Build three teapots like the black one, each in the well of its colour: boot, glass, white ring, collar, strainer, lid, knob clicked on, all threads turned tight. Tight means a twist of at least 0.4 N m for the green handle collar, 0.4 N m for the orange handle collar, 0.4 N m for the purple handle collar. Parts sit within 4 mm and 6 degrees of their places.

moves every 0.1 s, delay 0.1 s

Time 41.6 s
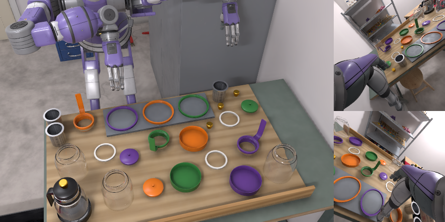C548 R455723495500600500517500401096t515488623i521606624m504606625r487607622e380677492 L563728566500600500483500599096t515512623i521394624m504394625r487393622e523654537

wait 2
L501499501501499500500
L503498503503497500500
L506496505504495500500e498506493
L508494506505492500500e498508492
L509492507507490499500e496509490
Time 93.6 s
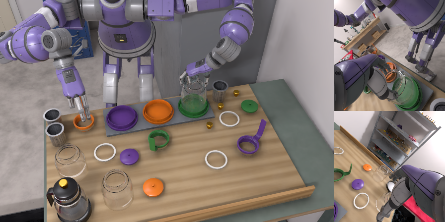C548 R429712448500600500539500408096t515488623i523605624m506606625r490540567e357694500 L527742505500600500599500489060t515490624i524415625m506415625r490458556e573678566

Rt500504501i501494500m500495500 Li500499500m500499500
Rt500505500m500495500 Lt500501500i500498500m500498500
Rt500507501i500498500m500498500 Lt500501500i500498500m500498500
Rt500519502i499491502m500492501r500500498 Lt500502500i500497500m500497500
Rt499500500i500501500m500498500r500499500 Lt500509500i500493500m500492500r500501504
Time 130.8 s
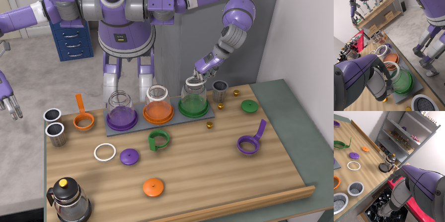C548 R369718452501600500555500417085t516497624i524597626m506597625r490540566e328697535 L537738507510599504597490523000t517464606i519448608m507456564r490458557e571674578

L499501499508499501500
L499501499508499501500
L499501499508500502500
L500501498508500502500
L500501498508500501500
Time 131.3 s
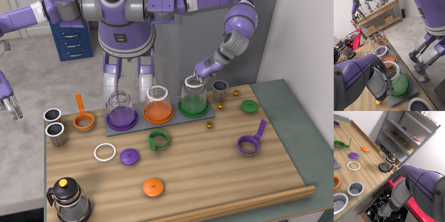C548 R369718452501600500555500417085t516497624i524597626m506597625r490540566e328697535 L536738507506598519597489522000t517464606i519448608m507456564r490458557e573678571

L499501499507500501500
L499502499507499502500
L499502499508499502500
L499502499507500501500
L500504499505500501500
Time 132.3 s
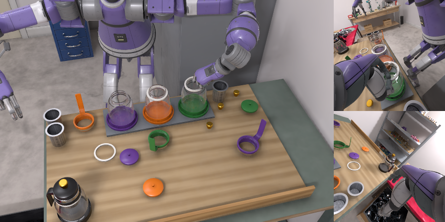C548 R369718452501600500555500417085t516497624i524597626m506597625r490540566e328697535 L536742507503593536597489521000t517464606i519448608m507456564r490458557e574685561

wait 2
Rm500499500
Rt500498500i498503500m499486498
Rt500494500i495506499m499460482
Rt500492499i493507498m500455464
Ri494505498m501467455
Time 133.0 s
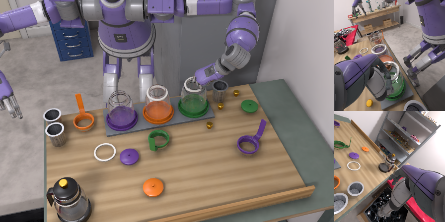C548 R369718452501600500555500417080t515494624i521601625m505576621r490540566e328697535 L536742507503593536597489521000t517464606i519448608m507456564r490458557e574685561

Rt500497499
hold
Rm500499496
Rm500500498
hold
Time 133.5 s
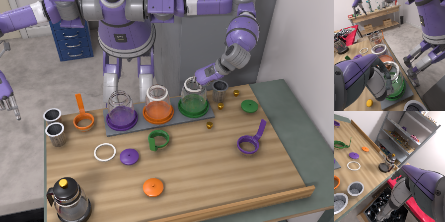C548 R369718452501600500555500417072t515488623i515606624m506544575r490540566e328697535 L536742507503593536597489521000t517464606i519448608m507456564r490458557e574685561

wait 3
Rt500509502i500489502 Lt501498499i500502499
Rt500515502i500484501 Lt500499500i500501500
Rt500515499i500484496 Lt500501500i500499500
Rt499510495i499488488 Lt500502500i500498500
Rt499508489i500488483 Lt500503500i500497500
Rt500511484i501490488 Lt500507501i499491500m500501504r500501504
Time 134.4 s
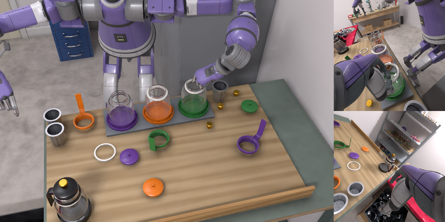C548 R369718452501600500555500417044t515505623i515585619m506544574r490540566e328697535 L536742507503593536597489521000t518465606i519447608m507456564r490458557e574685561

Rt501510487i502490495 Lt500507500i499490499m500500506r500501505
Rt501512492i501491499 Lt500503500i499492500m500500506r500501506
Rt501510498i500495500 Lm499500505r500501505
Rt502511500i501495500 Lm499500504
Rt500501500i500499499
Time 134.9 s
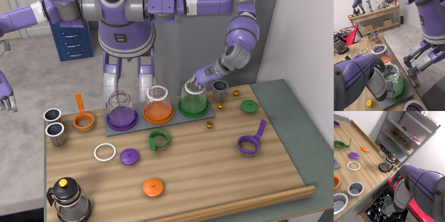C548 R369718452501600500555500417019t516522606i517569608m506544574r490540566e328697535 L536742507503593536597489521010t517471606i518436608m506456572r490460564e574685561

Rt500498499i501495498m500500498r500500499 Lm500500501
Rt500498499i500497500m500500501r500499500
Rt500503500m500500501r500500501
Rm500500501r500500501
Rt500504500
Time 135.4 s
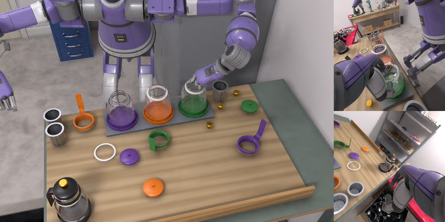C548 R369718452501600500555500417014t517525606i518565607m506543574r490540566e328697535 L536742507503593536597489521010t518470606i518435608m506456574r490460566e574685561

Rt501503499i501496499m500500499r500500499
Rt501500500i500499500m500501500
R504502499t500501500i500501500m500500501 L500496500
R513508498m500500501 L501487498499499500500
R524514496 L505479492498497500500
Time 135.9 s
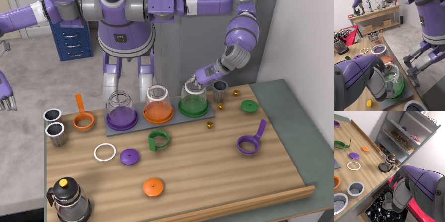C548 R370719452501600500555500417010t518529606i518564607m506544574r490540566e328697535 L536742507503593536597489521010t518470606i518435608m506456574r490460566e574685561

R534520494500501500500 L513478479497493500500
R541525492500502501500 L519481467495490500500
R544527491 L523487461493487500500
R546527491500501500500 L525491459492485500500
R545526492500502500500e518512477 L524492458492485499500
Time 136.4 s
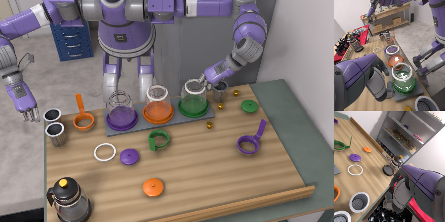C548 R389730449500600500554501416009t517530606i518565608m506544575r490540566e333703526 L543732493498596528593491536010t518470606i518435608m506456574r490460566e574688558

R545527493500502500500 L524492458492485498500
R546527492 L524492458491483497500
R545527492499502500500 L524492458491483497500
R545527492499502500500 L525491457492484496500
R544527492500502500500 L524492459493485496500
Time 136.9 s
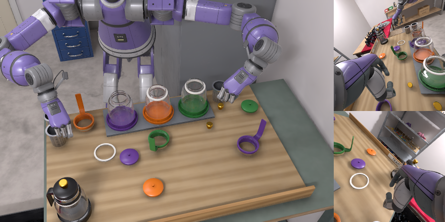C548 R414745444499600500551501414009t517530606i518565608m506544575r490540566e346711513 L557727470494599512578497563010t518470606i518435608m506456574r490460566e572694547

R546528491 L522492459493487496500e492503473
R543527492499501500500e533514483 L520494463494489496500e491501475
R541528493499501499500e532513486 L516494470495492496500
R534528494500501499500 L511496480497495497500
R522527496500501500500 L505498490
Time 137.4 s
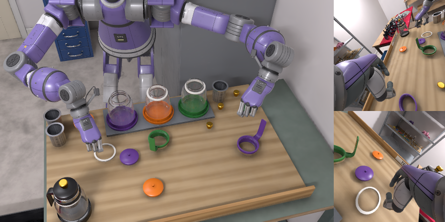C548 R438760440500600500548501412009t517530606i518565608m506544575r490540566e364719502 L568723449498600501562500579010t518470606i518435608m506456574r490460566e568697533

R510520498 L501500498499499499500
R503510500
R500502500
hold
hold
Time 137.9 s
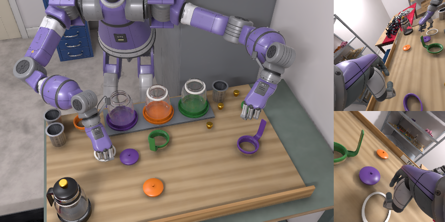C548 R444769438500600500548501412009t517530606i518565608m506544575r490540566e370724501 L569723447500600500560500580010t518470606i518435608m506456574r490460566e567697531

R500512500
R500524500499500499500
R500525500
R500519500
R500510500
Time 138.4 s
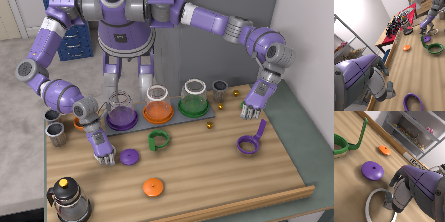C548 R444777438500600500548500412009t517530606i518565608m506544575r490540566e370728503 L569723447500600500560500580010t518470606i518435608m506456574r490460566e567697531

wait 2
R500500500t500502500i500498500
Rt500505500i500495500
hold
Ri500495500
Ri500495500
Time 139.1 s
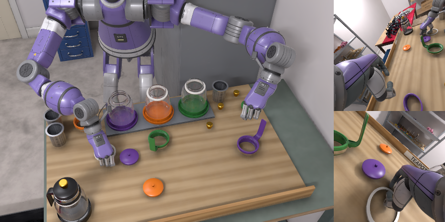C548 R444779438500600500548499412004t517534606i518561608m506543575r490540566e371729504 L569723447500600500560500580010t518470606i518435608m506456574r490460566e567697531

Rt500501500i500495500
Rt500502500i501495500
Rt500503500i501495500
Rt500503500i500496500
Rt500499500i500499500
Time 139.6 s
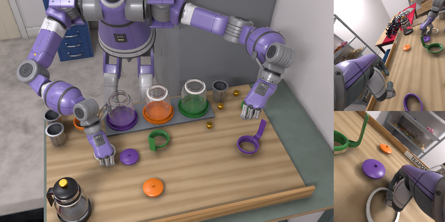C548 R444779438500600500548499412000t517536606i519554608m506543575r490540566e371729504 L569723447500600500560500580010t518470606i518435608m506456574r490460566e567697531

Rt500501499i500498498m500500498r500500499
Rt501503498i501496497m500500497r500500497
R500499500i501497498m500500497
R500489500t501504498i501496498m500500497r500500497
R500476500m500500497r500500497
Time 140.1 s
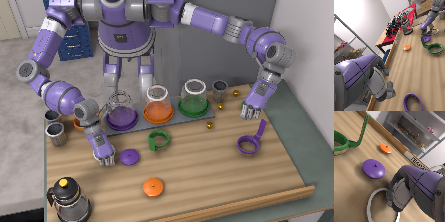C548 R444779438500600500548499412000t518536606i519553608m506544572r490540563e371729504 L569723447500600500560500580010t518470606i518435608m506456574r490460566e567697531

R500463502m500500497e495482492
R501454503t500504498m500500497r500500497e495477491
R502449506e496477491
R504447510500499500500m500500497r500501498e497477492
R506450516499497500500e497479493
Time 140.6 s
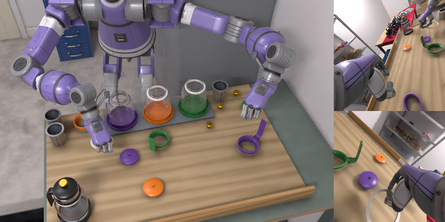C548 R445758440501600499548499412000t518536606i519552608m506544567r490540559e368719500 L569723447500600499560500580010t518470606i518435608m506456574r490460566e567697531

R508453522499496499500e497481495
R511463532499494499500m500501499r500502499e497486497
R515471539497492499500
R517483545497491498500
R518491548497490498500
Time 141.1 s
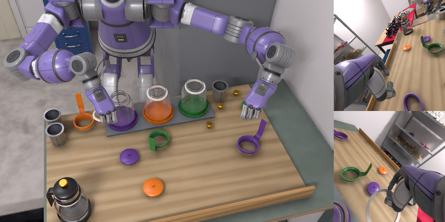C548 R450736454502600496556495417000t518536606i519552608m506544565r490543557e366711498 L569723447500600500560500580010t518470606i518435608m506456574r490460566e567697531

R518498547498490498500
R517503545498491498500
R512510533499495499500e503508501
R507515519500497499500e501508502
R504511508
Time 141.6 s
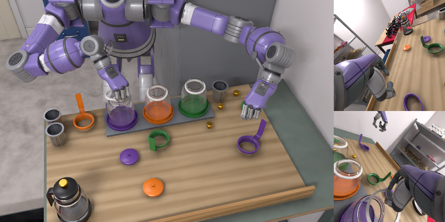C548 R459734477506599491567489427000t518536606i519552608m506545565r490543557e367714499 L569723447500600500560500580010t518470606i518435608m506456574r490460566e567697531

hold
hold
hold
R500501499504500499500
R500502499508500499500
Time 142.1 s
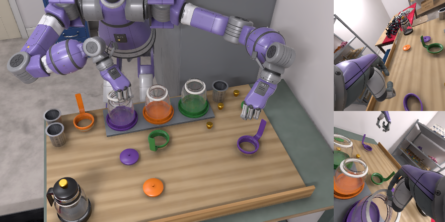C548 R460738480507599492568489428000t518536606i519552608m506545565r490543557e368716499 L569723447500600500560500580010t518470606i518435608m506456574r490460566e567697531

R500502499509500499500
R501502500508499499500
R502502500509499498500
R501503500508500498500
R500505500505500499500
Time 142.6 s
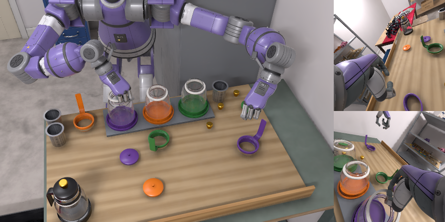C548 R461739480510599509569499427000t518536606i519552608m506545565r490543557e368717499 L569723447500600500560500580010t518470606i518435608m506456574r490460566e567697531

R500506499
R500507500
R500507500
R500504500
hold
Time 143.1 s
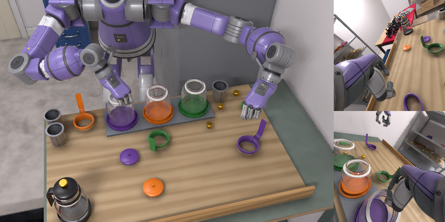C548 R461742480511599512569501427000t518536606i519552608m506545565r490543557e367719500 L569723447500600500560500580010t518470606i518435608m506456574r490460566e567697531

hold
Lt500501501i499499502m500500501
Lt501507509i499491511m500499512
Lt501522517i499477517m499488533
Lt498534515i503466512m499461546
Lt498532506i506472503m501442535
Lt497518500i503486499m501457515
